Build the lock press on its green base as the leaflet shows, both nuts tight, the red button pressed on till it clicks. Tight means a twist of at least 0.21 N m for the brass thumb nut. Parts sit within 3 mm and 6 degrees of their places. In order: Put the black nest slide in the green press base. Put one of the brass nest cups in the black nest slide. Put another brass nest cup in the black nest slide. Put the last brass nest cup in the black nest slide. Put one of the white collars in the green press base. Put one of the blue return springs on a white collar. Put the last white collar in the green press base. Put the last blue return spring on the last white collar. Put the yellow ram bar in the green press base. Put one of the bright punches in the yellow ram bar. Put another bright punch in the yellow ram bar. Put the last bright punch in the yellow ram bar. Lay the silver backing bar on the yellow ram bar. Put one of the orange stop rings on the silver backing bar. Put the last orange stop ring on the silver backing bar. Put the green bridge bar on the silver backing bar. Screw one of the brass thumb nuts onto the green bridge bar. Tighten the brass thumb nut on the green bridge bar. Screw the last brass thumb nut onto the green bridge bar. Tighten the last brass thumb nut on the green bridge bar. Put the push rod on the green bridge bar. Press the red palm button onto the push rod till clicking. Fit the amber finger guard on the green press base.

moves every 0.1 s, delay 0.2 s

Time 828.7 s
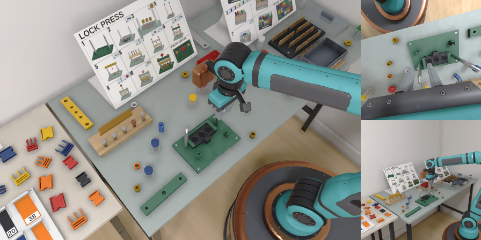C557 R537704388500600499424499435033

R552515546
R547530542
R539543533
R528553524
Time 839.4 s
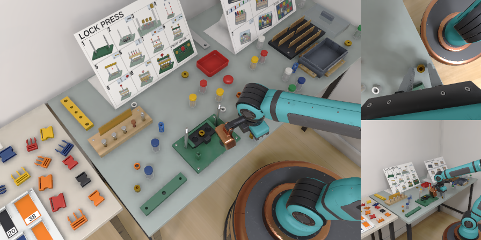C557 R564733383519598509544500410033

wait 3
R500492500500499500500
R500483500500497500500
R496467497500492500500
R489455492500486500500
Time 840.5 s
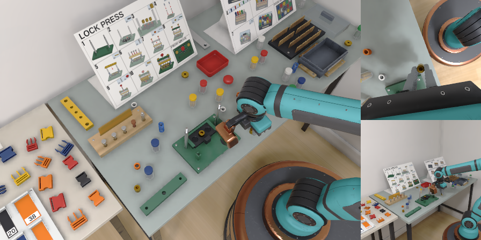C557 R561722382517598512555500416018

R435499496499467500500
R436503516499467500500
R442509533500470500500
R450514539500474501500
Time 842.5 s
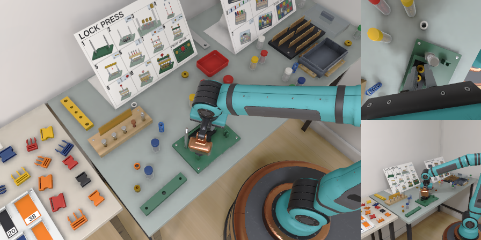C557 R525726387506598520596500471018

R501503500
hold
hold
R501500500500500500510
R501500500500500500507
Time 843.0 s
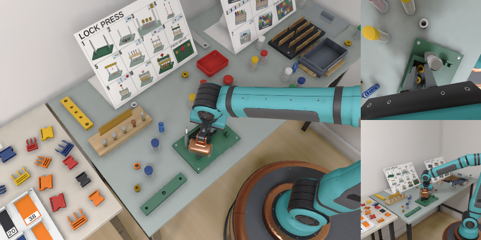C557 R525729387506598520596500471018

hold
hold
R501497499
R501492499
R501483499500502500500
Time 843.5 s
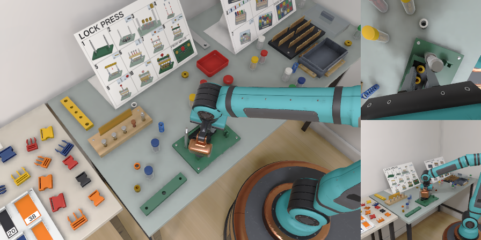C557 R525729387506598520596500471025

R501468495500506500500
R501455489500512500500
R501453472500517500500
R500460456500521500508
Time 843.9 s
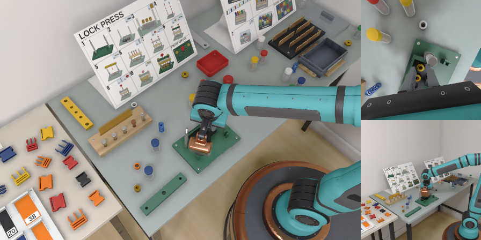C557 R525725387507598520595500469025

R493475443500525500500
R483487437500527500500
R469496438499529500500
R458500442499530500500
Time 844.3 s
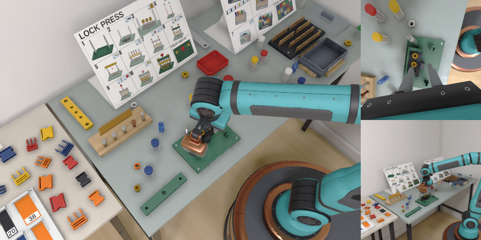C557 R525712376510598519587500451033

R449502448499532500500
R443502453499533500500
R440502457499533500500
R437502460499532501500
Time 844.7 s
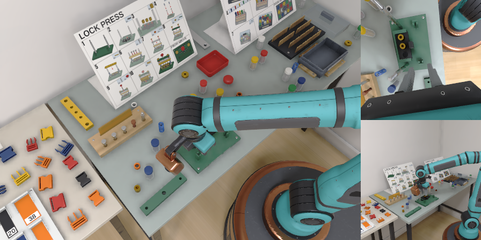C557 R514711358516598515567500426033

R436502463500531501500
R434502466500531501500
R433504470499529500500
R434508475499527500500
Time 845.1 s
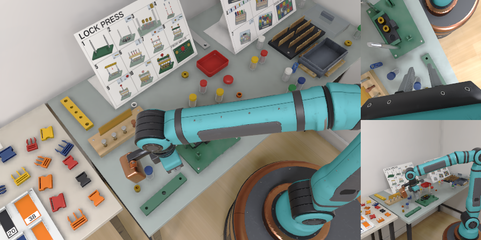C557 R495712346519598508538500407033

R445521482499524500500
R458532488500520501500
R475536493500515501500
R488530497500510501500
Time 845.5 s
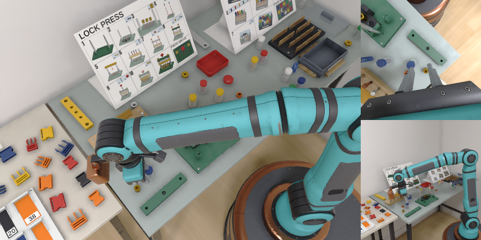C557 R474714337521598502508500400033

R496519499
hold
hold
hold
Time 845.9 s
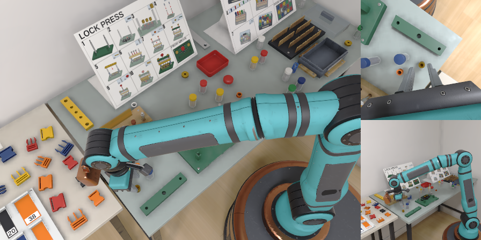C557 R467724335521598499494500400033

hold
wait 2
R501502500
R502506500
R502513499
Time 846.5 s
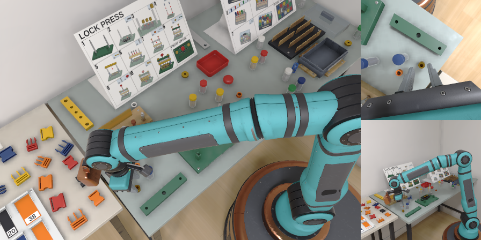C557 R467725335521598499494500400033

R502518499
R502518500
R501514500
R501509501
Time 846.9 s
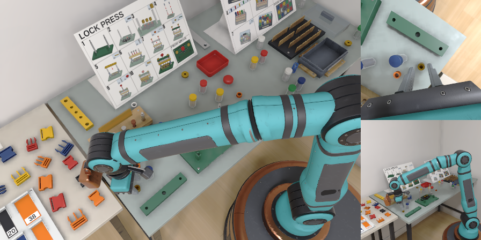C557 R467730335521598499494500400033

hold
R501502500
hold
R501499500500501500467
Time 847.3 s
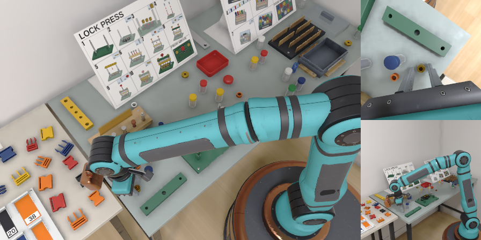C557 R467733335521598499494500400033

hold
hold
hold
hold
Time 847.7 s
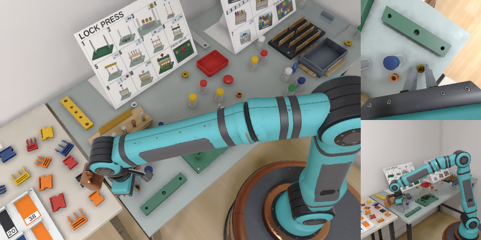C557 R467733335521598499493500400019

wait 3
R502498501
hold
hold
R501491500500502500500
R501483500500507500500
R503469499500520501500
R506459499500534501500
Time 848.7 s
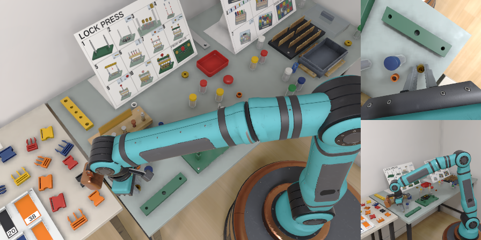C557 R468733335521598499493500400019

R510455499500545500500
R515457500499550500500
R522465501499552500500
R527473502499552500500
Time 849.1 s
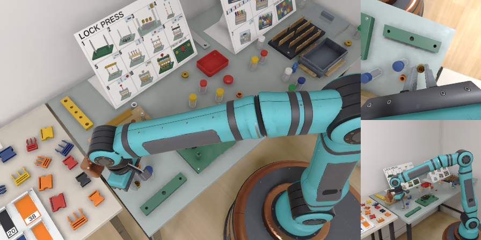C557 R469722335519598493465500406019

R531480504500552500500
R531484506500552500500
R531487509500552500500
R530487511500552500500
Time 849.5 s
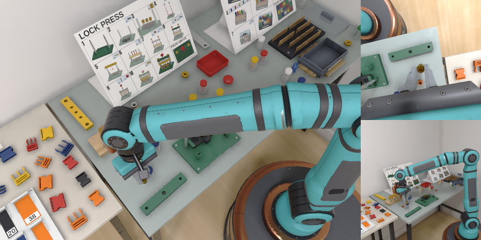C557 R476713335512598483420500440019

R529488512500552500500
R529488513500552500500
R529487514500552500500
R529487516500553500500
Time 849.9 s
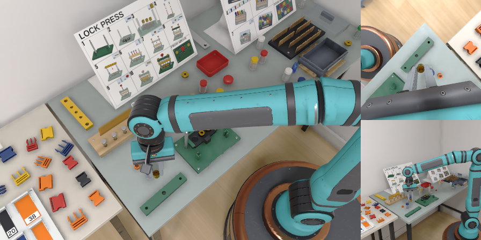C557 R484710338503598479401500486019

R530486517500553500500
R530486518500553500500
R532486520500552500500
R533485522500552500500
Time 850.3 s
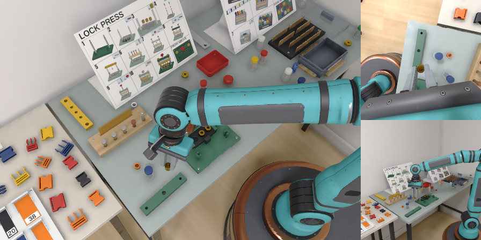C557 R494706343490598482412500548019

R535484527500552500500
R537482532500550500500
R536480543500538500500
R532481551500524500500
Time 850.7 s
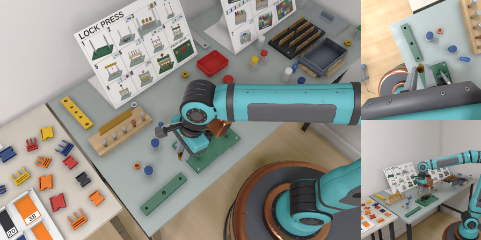C557 R504702349481598490452500588019

R522490557
R511504555
R503528545
R500549534
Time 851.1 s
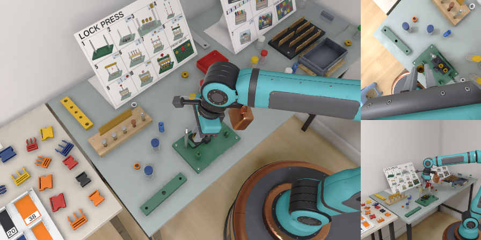C557 R514696364479598496484501599019

R499562521
R500565512
R501554505
R501540502
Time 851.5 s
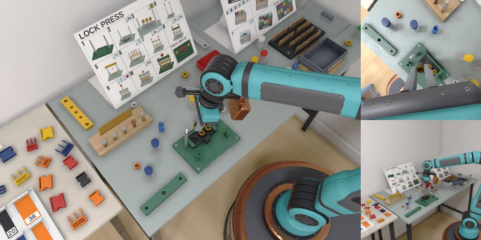C557 R514708376479598496485500599019

R501522500
hold
hold
hold
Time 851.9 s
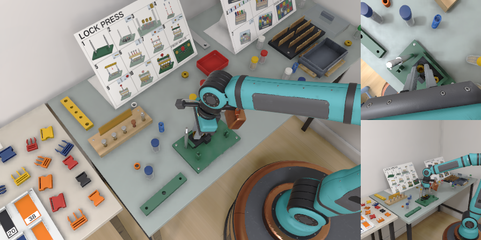C557 R514723378479598497485500599019

R501500500500501500500
hold
hold
hold
R500503500
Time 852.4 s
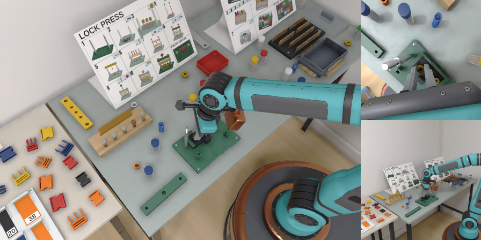C557 R514724378479598497485500599019

R500507500
R499511500
R500512499
R500510499
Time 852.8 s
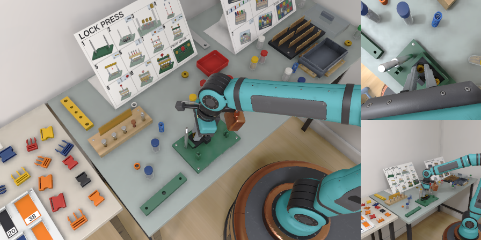C557 R514725378479598497486500599019

R501507499
hold
R501501500
hold
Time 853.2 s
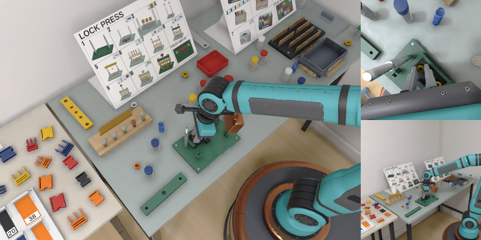C557 R514728378479598497486500599019

hold
hold
hold
R500500499
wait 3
R501500500500500500510
R501500500500500500506
hold
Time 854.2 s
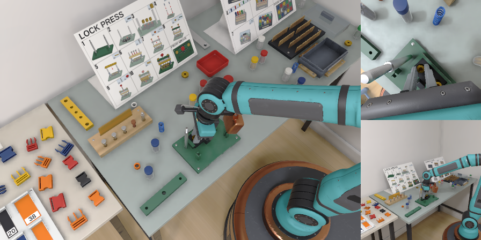C557 R514729377479598497486500599019

hold
R500495499
R500488499
R500474501500501501500
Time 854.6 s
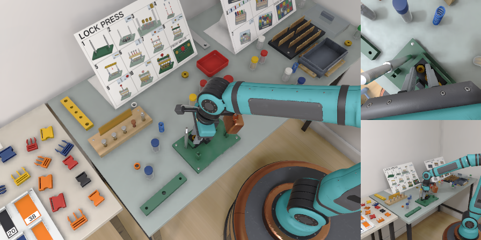C557 R514729378479598497486500599025

R501457504500503502500
R501444512500505503500
R501439523500507503500
R502446539500509504510
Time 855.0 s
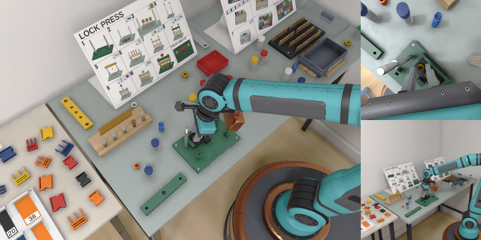C557 R514723378479598497487500599025

R504461555499510504500
R513476563500510504500
R525487564500511504500
R541493555501511505500
